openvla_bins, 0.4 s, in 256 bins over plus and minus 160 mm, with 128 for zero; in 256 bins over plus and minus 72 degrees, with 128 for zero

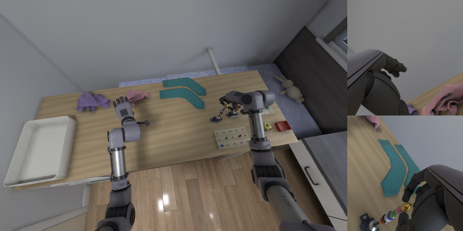R 315 -55 778, 1 43 90, -63 -70 34, 9, tips 16 30 108, 22 63 110, 5 43 74, -11 40 66, -27 38 59. L -262 -41 745, -30 -9 95, 31 93 18, 96, tips 15 12 123, 26 -105 124, 5 -106 125, -16 -106 122, -40 -102 103. Base. Camera 1673, 0 -43 -90

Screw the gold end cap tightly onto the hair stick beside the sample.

127 129 128 128 94 55 24 128 128 128 128 128 128 128 128 128 128 128 128 128 128 128 128 128 128 128 128 128 255 128 128 128 128 128 128 128 128 128 128 128 128 128 128 128 128 128 128
